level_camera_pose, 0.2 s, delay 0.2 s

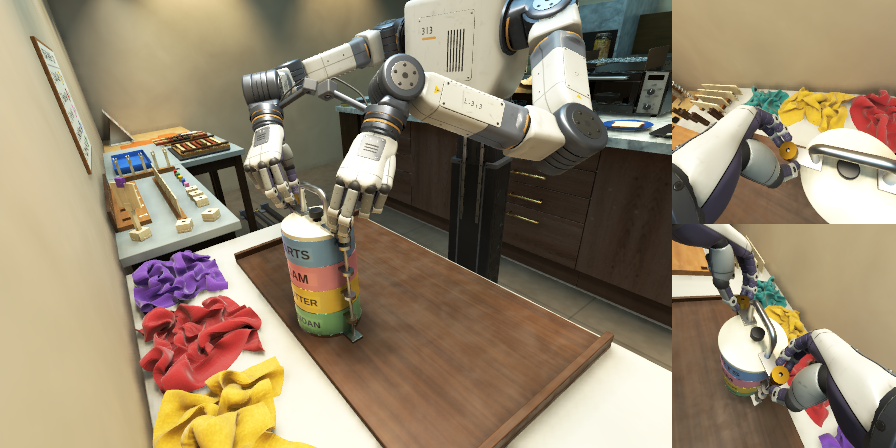R -110 240 638, 26 96 -6, -24 1 -97, 28, tips 15 25 125, 24 68 125, 6 68 126, -10 40 63, -22 40 55. L -11 239 502, -27 96 8, 29 0 96, 28, tips 18 -25 124, 24 -68 125, 6 -68 125, -10 -40 58, -22 -40 53. Base. Camera 488, -4 43 90, 99 10 0
R472560409526596494476501403028t500500500i500500500m500500500r500500500l500500500 L497560375473596508529500596028t500500500i500500500m500500500r500500500l500500500 B500500500

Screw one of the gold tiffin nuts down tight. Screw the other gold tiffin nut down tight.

R472560409528596500498500400028i500501500r500500503l501500503 L497560376473596501502500600028i501500501r500499500l501500500
